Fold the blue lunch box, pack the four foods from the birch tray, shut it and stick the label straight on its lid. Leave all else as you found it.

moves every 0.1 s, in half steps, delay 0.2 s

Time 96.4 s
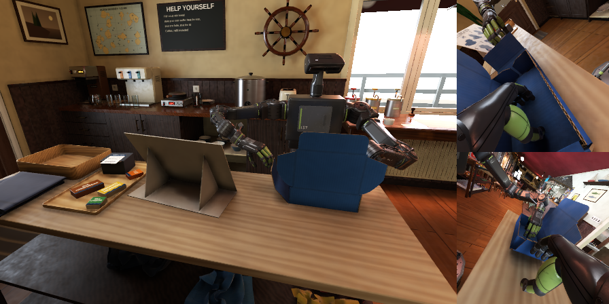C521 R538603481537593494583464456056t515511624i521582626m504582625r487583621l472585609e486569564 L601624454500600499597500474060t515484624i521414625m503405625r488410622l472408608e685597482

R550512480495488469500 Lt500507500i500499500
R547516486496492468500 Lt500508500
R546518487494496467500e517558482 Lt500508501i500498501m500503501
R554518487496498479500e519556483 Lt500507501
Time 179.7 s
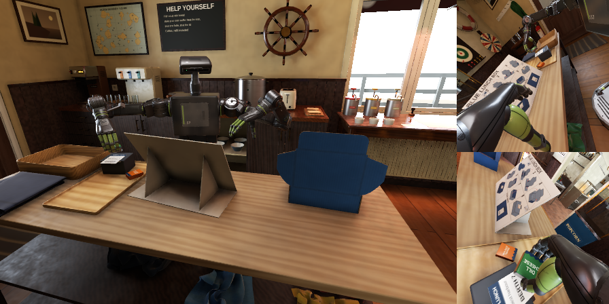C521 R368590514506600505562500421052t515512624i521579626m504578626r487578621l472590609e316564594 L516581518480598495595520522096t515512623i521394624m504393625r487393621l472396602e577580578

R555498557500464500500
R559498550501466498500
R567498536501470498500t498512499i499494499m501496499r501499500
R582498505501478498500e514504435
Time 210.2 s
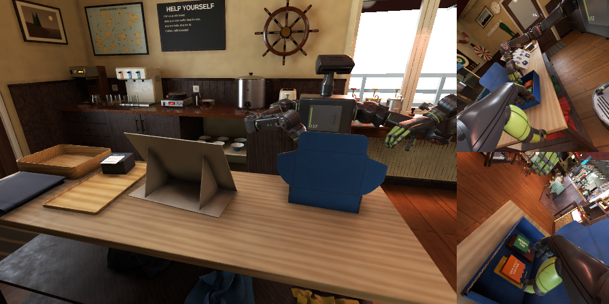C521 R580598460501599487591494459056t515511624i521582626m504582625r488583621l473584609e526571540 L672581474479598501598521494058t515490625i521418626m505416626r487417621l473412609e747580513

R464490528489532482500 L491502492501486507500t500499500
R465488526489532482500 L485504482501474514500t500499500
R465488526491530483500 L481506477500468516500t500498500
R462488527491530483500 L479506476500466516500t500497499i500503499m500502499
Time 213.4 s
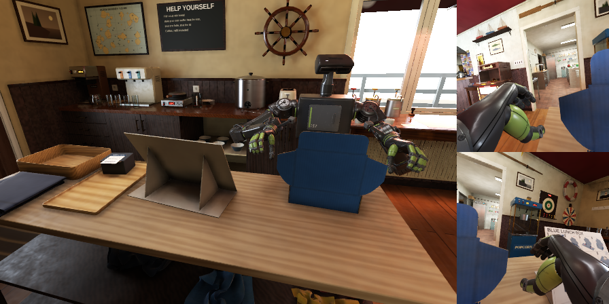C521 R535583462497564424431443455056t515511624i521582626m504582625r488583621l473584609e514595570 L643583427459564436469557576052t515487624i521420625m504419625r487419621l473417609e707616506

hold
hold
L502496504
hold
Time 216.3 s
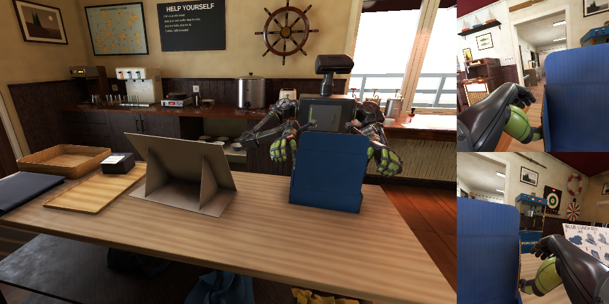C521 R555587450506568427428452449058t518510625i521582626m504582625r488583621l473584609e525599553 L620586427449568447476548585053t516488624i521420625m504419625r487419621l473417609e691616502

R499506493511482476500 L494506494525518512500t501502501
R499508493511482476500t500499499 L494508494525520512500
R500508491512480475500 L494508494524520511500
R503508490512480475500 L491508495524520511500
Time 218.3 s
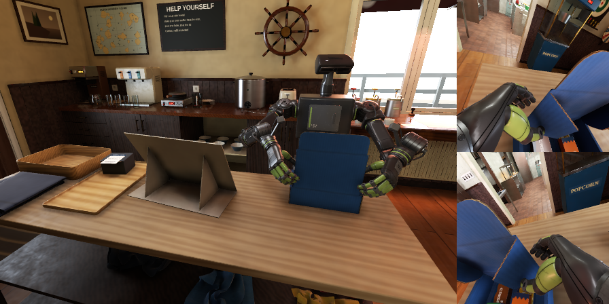C521 R562595443578556472457516411049t515514625i521578626m504577625r488578622l472579610e526595549 L609595425423557528523483596049t515488624i521425625m504424625r487424622l473423609e685603493

R514500496503498495500i500488500m500488500r500488500l500489500 L487498506505502503500t501498500i500503500m500502500r500505500l500504500
R513500498502498497500t500504499i500498499m500501499r500498500l500495500 L488500505503502502500t502491499i500500499m501498499
R514498499502496497500t501510498i500502498m500504499r500498499 L490498506503504502500
R517496498503496495500t501516498i500499499m500501499r500497499l500498500 L491496508503504502500t502489500i500502500m500501500r500503500l500503500
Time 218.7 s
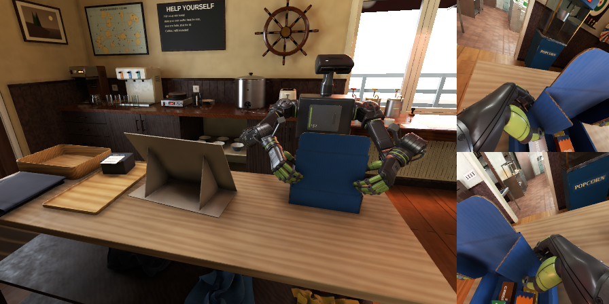C521 R565595442581554476460520410031t514516625i521562626m504563625r488564622l472565610e527595547 L606595426422554532526480595037t514487624i521435625m504434625r487436621l473434609e683603493

R515498497503496495500t502513498i499496499r500498499 L490498506503502502500t501493500i500503500m500503500
R515498497502496497500t502511499i499495500 L488498505505502503500
R514498499502496497500t501510498i500496499m500497500r500498499l501497499 L491498504505504503500t501494499i500504499m500504500r500504500l500504500
R512498500503496495500t501510498i500495499m500497500 L497498505503504502500t502493499i500504500m500504500
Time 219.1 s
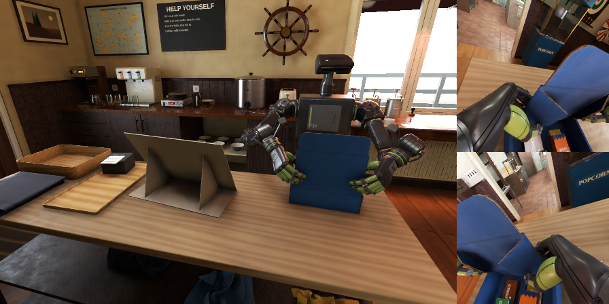C521 R567595441583552479463522410021t515528623i521562624m504564624r487566622l472565610e529594545 L604595428422552536528478593028t514478624i521437625m504434625r487438621l472436609e681602492

R506496501501498494500i500495499m500496499 L501498503503502502500t502492499i500505500m500504500l500503500
R505496503501498494500i500495499m500496499 L501496503505502503500t502492499i500505500m500504500l500503500
R503496502503498495500t500507498i500495499m500496499r500498500 L501496503503504502500t502491499i500505499m500504500r500502499l500503500
Rt500509498i500494499m500496499r500499500 Lt502490498i500506498m500505499
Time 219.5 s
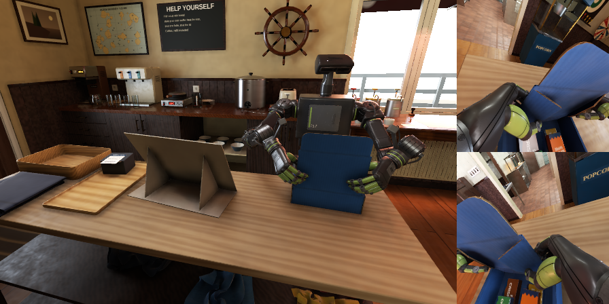C521 R569595441585549482467525409013t515533623i521558624m504562624r487564621l472563609e530594544 L603594428422549540531475592017t514472623i521442624m504439625r487440622l472440609e680601492

Rt500510497m500496499 Lt502489498i500506499m500505499
Rt501508498m500496499r500499500 Lt501489497i500506499m500505499
Rt500507498i500494498m500495499l501499500 Lt501489497i499506499m500504499l501502500
Lt502487496i499507498m500505499
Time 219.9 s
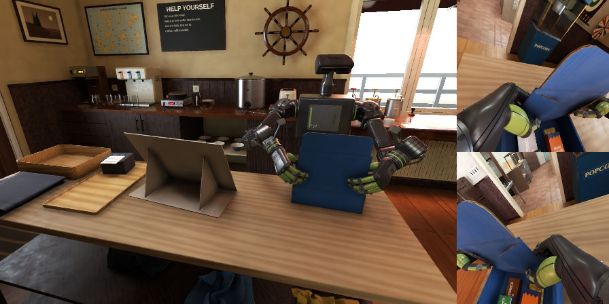C521 R569595441586549483467526409007t515536622i521556624m504560624r487563621l472562609e530594543 L603594428423548541533475591008t515467623i521446624m504443624r487441621l472441609e680600492

Lt502485495i499508497r501502500
R502496504t500507498r500499500l500499500 Lm500505499r501501500l500502499
Ri499495499m500496499 Lt502488497i500506498r500501500
Rl500499500 Lt502492498i500504499m500503499
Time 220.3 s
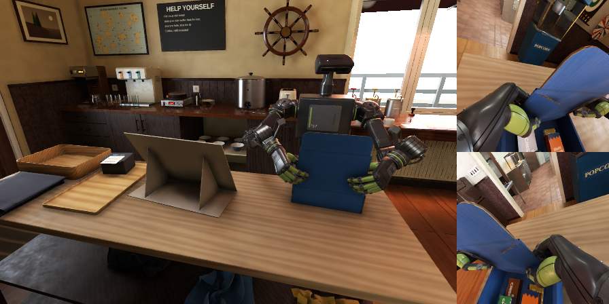C521 R569595441586548483467526409005t515537622i521555624m504558624r487562621l472562609e530594544 L603594428423548541533475591006t515468623i520448624m504445625r488442621l472442610e680600492

Rl500498500 Lt502495499i500502500l501501500
Rt501506499m501496499 Lt501496500i500501500m500502500
Rt501505499i500497499m501497499l500499500 Lt501497500m500501500
R499496506t500502500i500499500m500499500 L505498503t500498500i500501500l499500500
R494498510t500500499i500501500m499501500r500501500l500502500 L512498502t500500499i500499500m500499500r500499500l499499500
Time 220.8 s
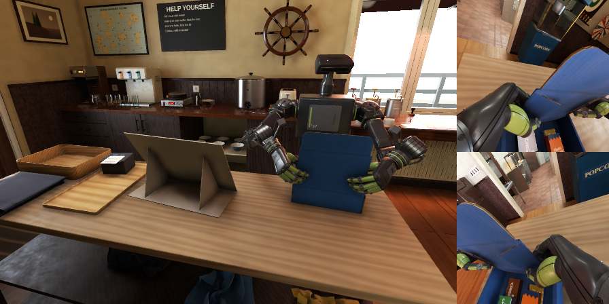C521 R569595441586548483467526409005t514536623i520554624m504557625r487562621l472560609e530594544 L603594428423548541533475591008t515469624i521448625m504445626r487442621l472442609e680600492

R488498514t500498500i500503500m499504500r500503500l500503500 L519500504t500502499i500497499m500497499r500497500l500497500
R483500513t500496499i500505499m500505499r500506500l500506500 L522500501t500504499i500495499m500495499r500494500l500496500
R476500514t501484500i500519500m500515499r500512500l500514500 L527500497t500510500i500482500m500485500r500489500l500485499
R470500515t501477500i500525500m501522499r500515500l499514501 L533500494t501510500i500481500m501485499r500490500l500486499
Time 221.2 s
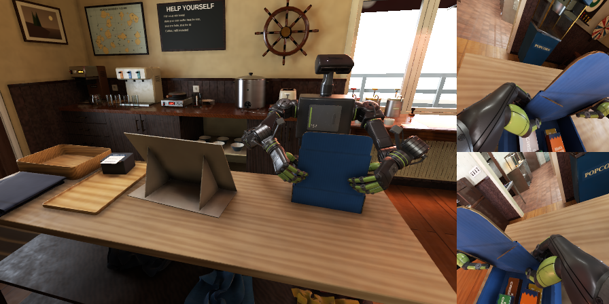C521 R567595443586548483467526409014t514531624i521558625m503561625r487565621l472563609e528595546 L606595428423548541533475591015t514473624i521445624m504442625r487439621l472439610e682601492

R462500518t502476500m501517500l500513500e482494515 L538500490t501509500i500488501m501489500
R457500519t501489500i500508500m501507500l501508500e481492517 L544498488m500497500l501497500
R439500523t500502501m500500501 L559498481i500501501m500501501l500501500
R427502527499498502500 L572494474t500498500
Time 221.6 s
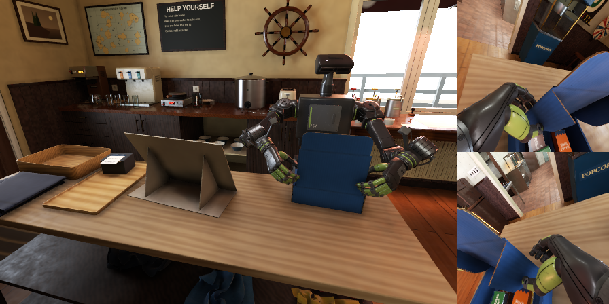C521 R560595446586548483467526409057t516509624i521581625m504581624r487579621l471578610e525594549 L613595426423548541533474591041t515484624i521428625m504428625r487430621l472426609e686601492

R448502526492490507500 L554464478t500493501i500501500
R484504523481482512500 L527426485t500492501
R505506524477478517500t500501500 L510400490
R508506523476476518500 L504392493
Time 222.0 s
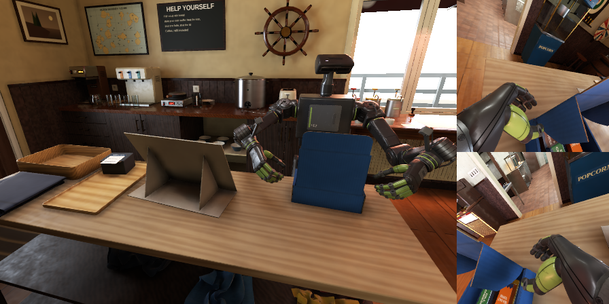C521 R548596452585551486473518406052t515514625i521580625m504580625r487579621l472581609e522594554 L625588421423548541533475591035t515479625i521430625m504429626r487429621l472427609e690594489

R507506525476476518500 L488394500
R508506523476476518500 L472400505
R507508525477478517500 L457404510
R507506525477478517500 L448410514
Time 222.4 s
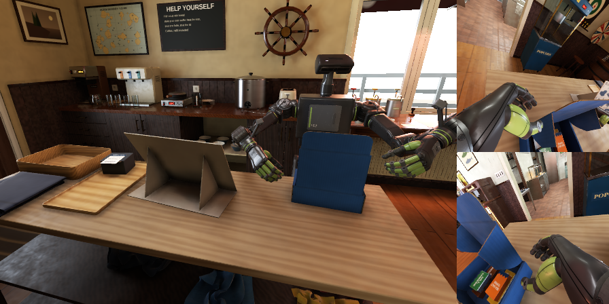C521 R549598457579561490489498401051t515514625i521580625m504580625r487579621l472581609e521597557 L623565420423548541533474591032t515477625i521430625m504429626r487429621l472427609e686578484

R507506525477476517500 L449424517495498497500
R508504523476476518500 L455440518487498495500
R509506524476476518500 L462462518477498492500
R509506524477476517500 L469480519470498488500e497502501
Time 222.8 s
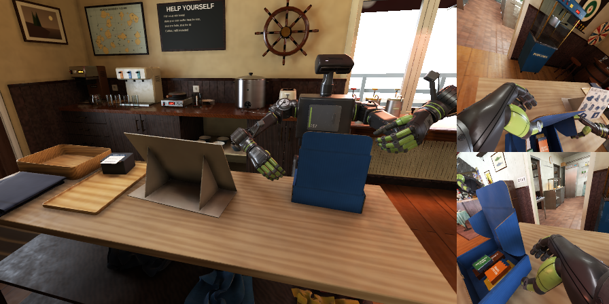C521 R550600461573567491505482402051t515514625i521580625m504580625r487579621l472581609e521600560 L613551423424551540532476592032t515476625i521430625m504429626r487429621l472427609e679567483

R509506524477476517500 L470488520466498487500e499514502
R509506524477476517500 L473490519464498486500e496516502
R507504525476476518500 L472490521464498486500
R508510526476476518500 L472492521467498486500
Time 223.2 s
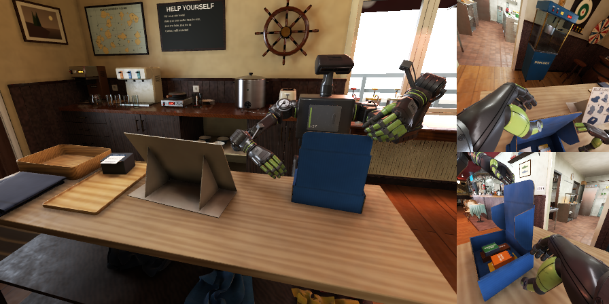C521 R551602466565575490526466409051t515514625i521580625m504580625r487579621l472581609e521602562 L606547426428565525529495596032t515476625i521430625m504429626r487429621l472427609e678569483

R508506526477476517500 L470490520467498486500
R508506526477478517500 L470492520467498486500
R507506525477478517500 L470492520466498487500
R509508524477476517500 L472492521466500487500
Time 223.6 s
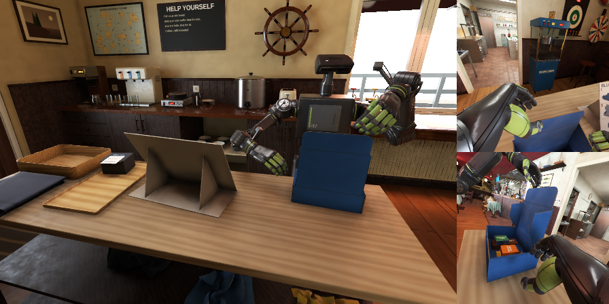C521 R552605471557581487546455423051t515514625i521580625m504580625r487579621l472581609e521604564 L599546429436576505528517594032t515476625i521430625m504429626r487429621l472427609e676570483

R509508524476476518500 L473492519467500486500e507494499
R508506526476476518500 L474494517468498487500e511484497
R508506526477476517500 L486494513479498493500
R509506524479478516500
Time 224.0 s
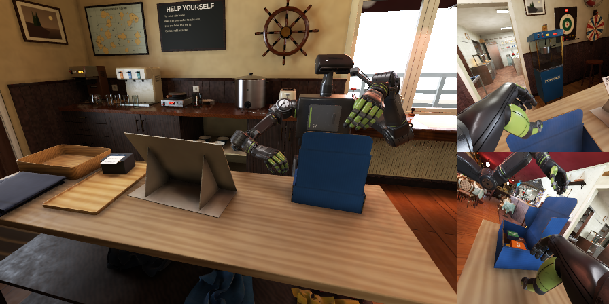C521 R553607476548586480566450444051t515514625i521580625m504580625r487579621l472581609e521606566 L592544432445582482530540587032t515476625i521430625m504429626r487429621l472427609e677569483

R507504516487486511500
hold
L502498501500500500500
R502498501500500500500
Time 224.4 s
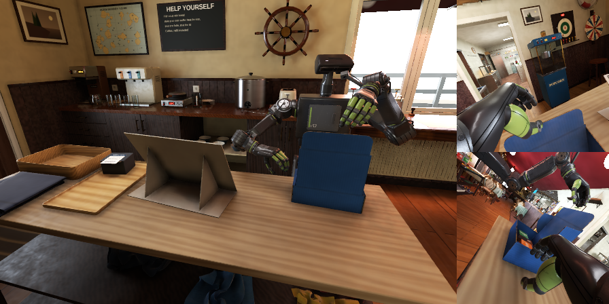C521 R554608479543587475575450457051t515514625i521580625m504580625r487579621l472581609e521606567 L592544433446581479530542585032t515476625i521430625m504429626r487429621l472427609e677569483

hold
hold
hold
L505498503
R504498500
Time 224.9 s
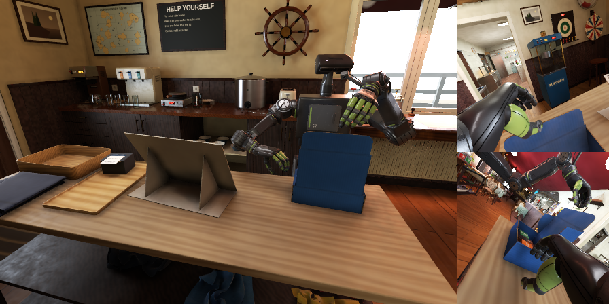C521 R554609479543587475575450457051t515514625i521580625m504580625r487579621l472581609e521607567 L591544433446581479530542585032t515476625i521430625m504429626r487429621l472427609e677569483

hold
L503496502
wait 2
Rt503502500i501502500
Rt527516499i501513500m500510502r500504501l500501500
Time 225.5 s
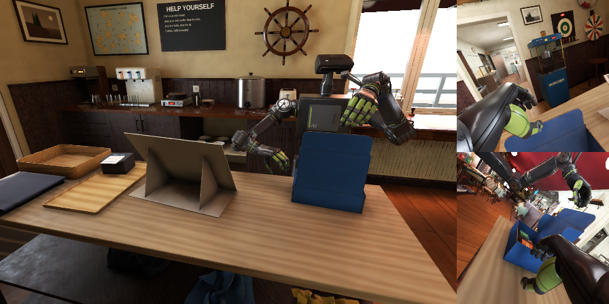C521 R554609479543587475575450457051t515514625i521580625m504580625r487579621l472581609e521607567 L592544433446581479530542585032t515476625i521430625m504429626r487429621l472427609e677569483

Rt549538487i503542490m500533501r499518501l498507498
Rt551559470i504551481m500555491r497540495l494518494
Rt525569456i505545476m500554482r496554481l490533483
Rt495558459i503522484m501536482l491531481
Rt484534475i501509492r498521486l495519487
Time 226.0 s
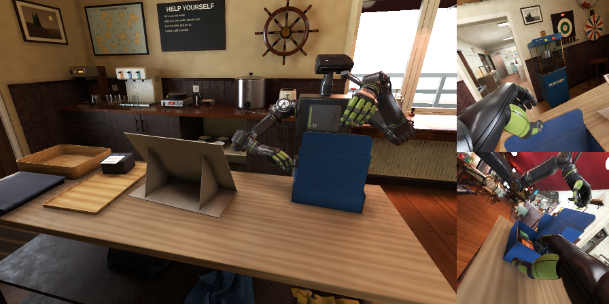C521 R554609479543587475575450457052t570557607i524625613m504622624r486608621l468593606e521607567 L592544433446581479530542585032t515476625i521430625m504429626r487429621l472427609e677569483

Rt490512492i501506493m500510491r499510491l498508493
Rt492504499m500507492r499507494l498505494
Rr499506495 Le510492499
Le525474496
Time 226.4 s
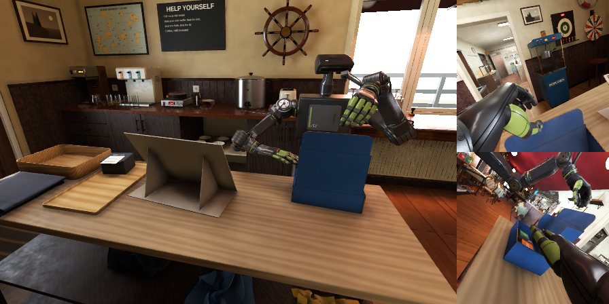C521 R554609479543587475575450457029t560602574i526641599m504649607r483641601l461619590e521607567 L592544433446581479530542585032t515476625i521430625m504429626r487429621l472427609e677569483

Rm500501499r500501498 Le537464496
Rr500502498e500500500 Le538456498
Le537452500
Rr500501498 L504498500e533454503
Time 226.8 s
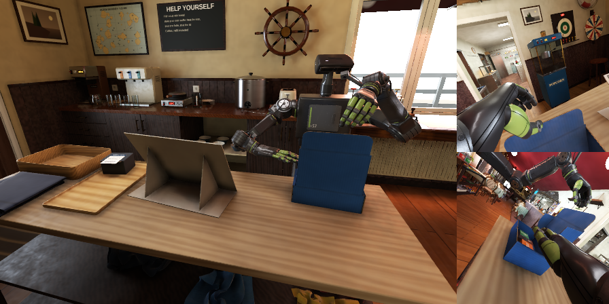C521 R554609479543587475575450457030t555604575i527643596m504653602r482644599l460623585e521607567 L592544433446581479530543585032t515476625i521430625m504429626r487429621l472427609e684562483

Rr500502498 Le529452505
Le530452508
Rr500501498 Le525448509
Rr500502498 Le519452511
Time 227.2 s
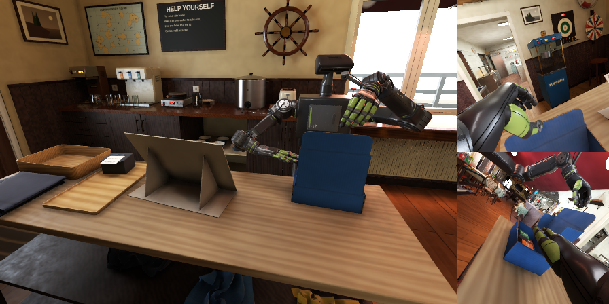C521 R554609479543587476575450457030t555604575i527643596m504653602r482645598l460623585e521607567 L592544433446581479531543585032t515476625i521430625m504429626r487429621l472427609e691552484

L503498502
Rr500501498
Rr500502498
hold
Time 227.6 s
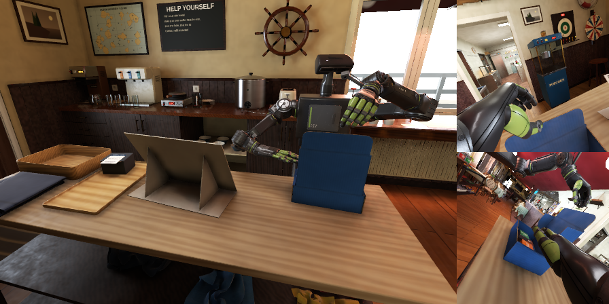C521 R554609479543587475575450457030t555604575i527643596m504653602r482645598l460623585e521607567 L592544433446581479531543585032t515476625i521430625m504429626r487429621l472427609e694545485

Rr500502497 L503498502
R509500500r500502498 L503502502t500494500i500505500m500506500r500504500l500505500
R540518491 L508522502497498501500e510508499
R575540481500498500500r500501498 L511544501496498502500i500505500r500504500l500505500e520520498
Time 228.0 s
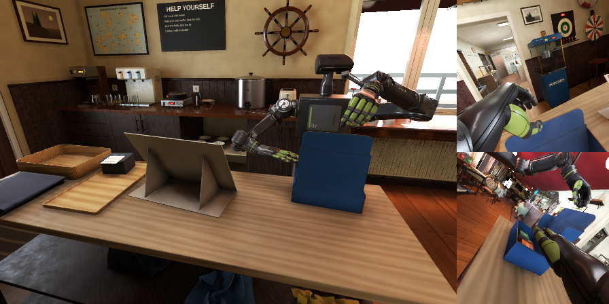C521 R554609479543587475575450457030t555604575i527643596m504653602r482644599l460623585e521607567 L592544433446581479531543585032t515476625i521430625m504429626r487429621l472427609e694546485

R592548476r500502498 L513558501494498503500t500496499r500503500
R587544476497498501500l500500501 L513554501494498503500t500499500
R564536484r500501498l501500500 L508532502
R540532491r500502498 L502508504
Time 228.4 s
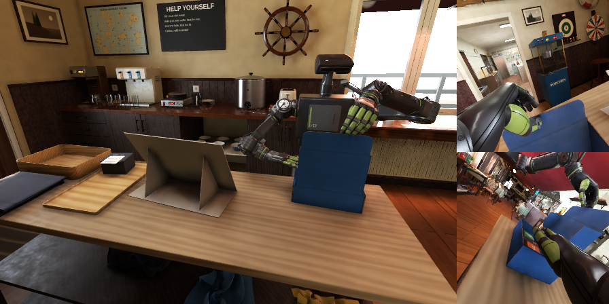C521 R570617475544587476576450458030t555604575i527643596m504653602r483644599l460623585e528613564 L594554433445580475529546584020t515470624i521435625m504435626r487434621l472432609e699552484

R518528497500500500500l500501499 Lt500501500
R504524500l499502498
R501516503
Rr500502498l499501498
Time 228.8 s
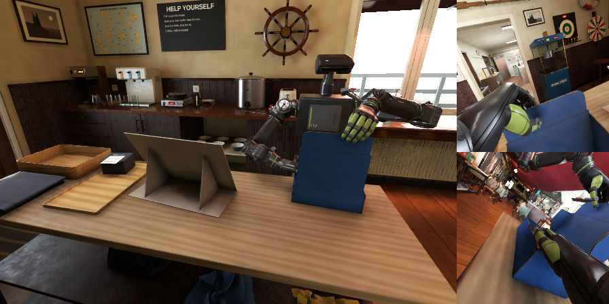C521 R577624472544587476576450458030t555604575i527643596m504653602r483645598l461622587e532616563 L594557433445579474528547584020t515470625i521435625m504435626r487435621l472433609e700553484

Rl500501499
Rt501500500l500499500
hold
Rt501500500r500499501
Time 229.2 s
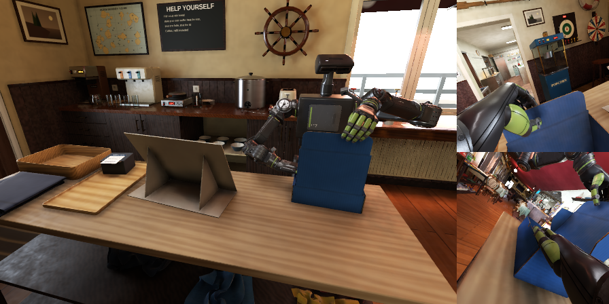C521 R577624472543587476576450458029t555604574i527643596m504653602r483647596l460624584e532616563 L594557433445579474528547584021t515471625i521435625m504435626r487435621l472433609e699553484

Rt501500500
Rt501499500 L500500500
Rt502499500r500499501
Rt500500501 L500498500
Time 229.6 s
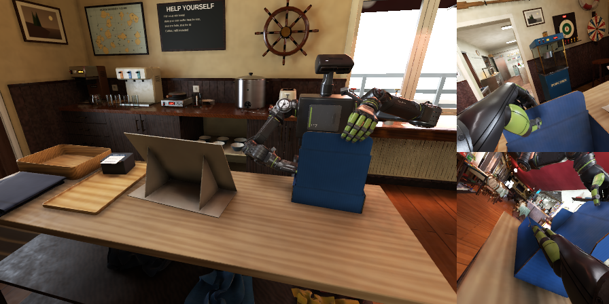C521 R577624473543587476576450458030t556604574i527643596m504653602r483646597l460622585e532616563 L594556433445579474528547584021t515471625i521435625m504435626r487435621l472433609e699553484

hold
hold
Rt500500501 Lt500495500i500505500m500505500r500504500l500504500
Rt500500501 Lt500494500l500505500
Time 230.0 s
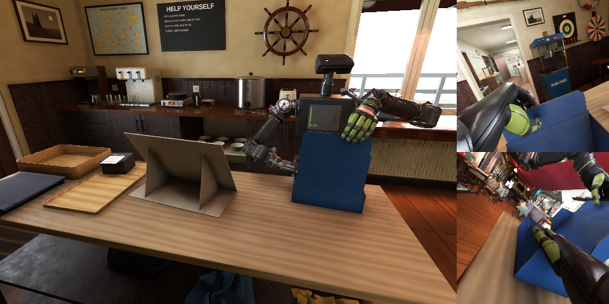C521 R577624473543587476576451458030t556604574i527643596m504653602r483645598l460622585e532616563 L594557433445579474528547584021t515471625i521435625m504435626r487435621l472433609e699553484

Li500505500m500506500r500504500
Rt501500500 Lt500495500i500505500m500506500r500505500l500505500
Rt499500500 Lt500495500i500505500m500506500l500504500
Lt500495500i500506500m500506500r500505500l500504500
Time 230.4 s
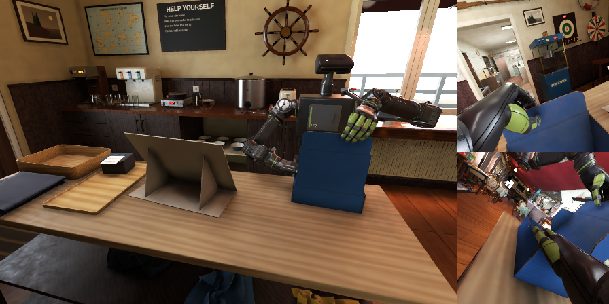C521 R577624472543587476576451458030t555604575i527643596m504653602r483645598l460622585e532615563 L594557433445579474528547584010t515465625i521440625m504441626r487439621l472437609e699553484

Rt500500501 Lt500495500i500506500m500506500r500505500l500505500
Rt497501500 Lt500495498i500503499m500501499r500508500l500508500
Rt498501500 Lt501487495i499507497m500501498
Lt502480491i499510495m500503497
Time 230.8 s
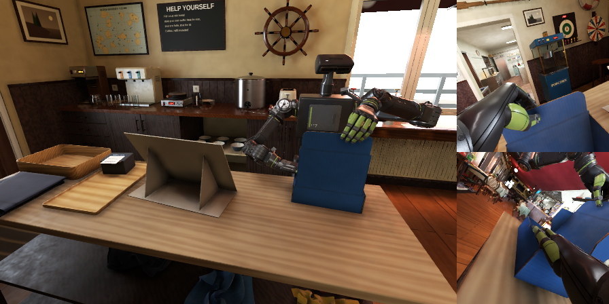C521 R577624473543587476576450458030t557603575i527643596m504653602r483645598l460622585e532616563 L594556433445579474528547584002t515463625i521444627m504448626r487445622l472443609e699553484

Lt502479491i499511495
Li499512495m500505498r501503499l501501500
Lr501504498
Rt500499500 Ll501502499
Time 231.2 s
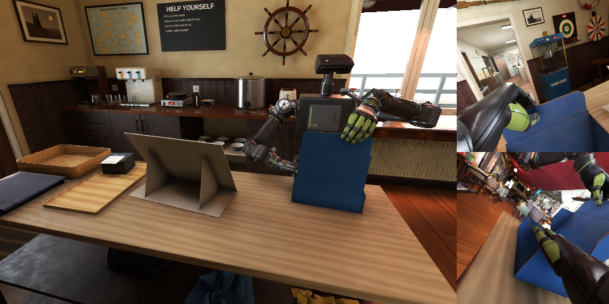C521 R577624472543587476576451458029t555604574i527643596m504653602r483645598l460622585e532616563 L594557433445580475529547584000t516460624i520445625m504448625r487450622l472447609e699553484

hold
L501498503497500501500
L506502517486500504500
Rt504498501 L511508534474498508500
Rt505498501 L511512534468498512500
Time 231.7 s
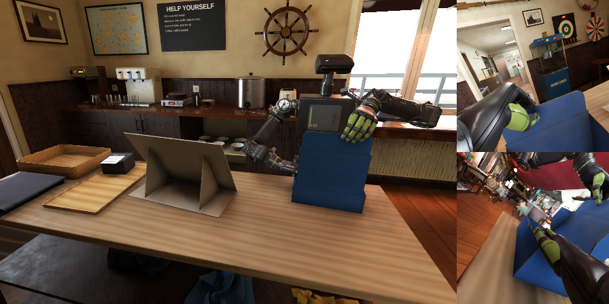C521 R577624472543587477576451458029t552605574i527643596m504653602r483645598l460622585e532615562 L595557435443576469528553580000t516460624i520445625m504448625r487450621l472448609e701554484

Rt506498501 L508516526466500511500
L505520519466500511500e520550502
Re498504508 L504524516466498511500
Rt500500501 L504530514466498511500t500482493i500514495
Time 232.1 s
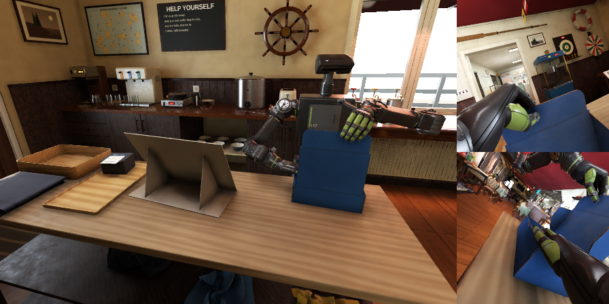C521 R577624473543587477576451458031t558603575i527643596m504653602r483645598l460622585e532616562 L596558440437561451522574564000t516459623i520444626m504448625r487450621l472448609e707563485

L500536509468500512500
L496544495468500512500
Rt498501500 L491554483468498512500t501482493i500514495r501502499l501501500
Rt496502499 L488568472471498511500
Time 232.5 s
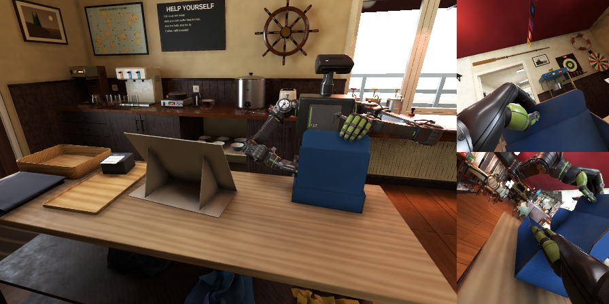C521 R577624473543587476576451458031t558603575i527643596m504653602r483645598l460622585e531615563 L597560442433543440516588545000t516458623i520443626m504447625r487449622l472447609e709576487

L486574469473500510500e479588520
Rt499500500 L486572469473500510500t501482492i499510496e473582524
Rt502499500 L487570470473500510500e466574524
L485568466478500510500t503479491i499507497r501507497e462556518
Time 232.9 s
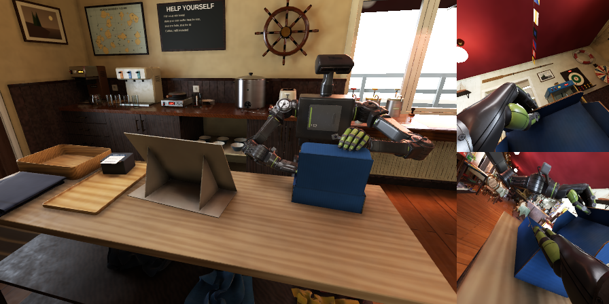C521 R577624473543587476576451458029t553605574i527643596m504653602r483645598l460622585e531615563 L595570436431522431508597523000t515460624i521447625m504446625r488445623l472446609e705593490

L485560466484500507500e465534510
L497524498500502500500i500505498l500502499
L511484541516502496500
Rt502499501 L518462561529502494500
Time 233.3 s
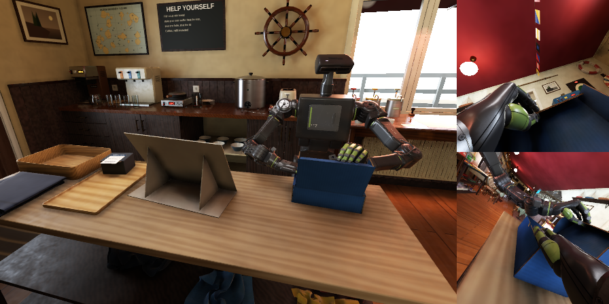C521 R577624472543587477576451458029t555604574i527643596m504653602r483645598l460622585e531615562 L593577431431509429504600509000t514460624i521447625m503444626r487443623l472446610e699600493

L516462560534502492500e543458490
L509478540527502493500e528460488
L502496517t505478490
Rt501499500
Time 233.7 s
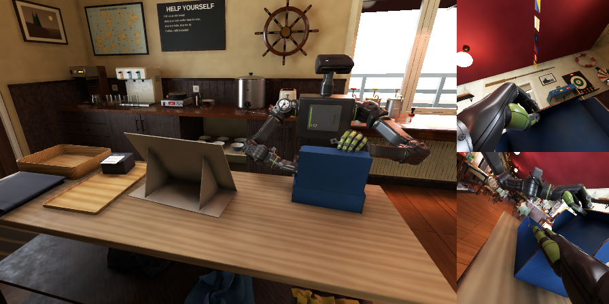C521 R577624473543587476576451458030t557604574i527643596m504653602r483645598l460622585e531615563 L597569442431526432509596527000t515460624i521447625m504445626r488445623l472446609e708594491

hold
Rt500499500 L497506501
R490498506t501500500 L500504509
R478482510t501500500 L503502518507500499500
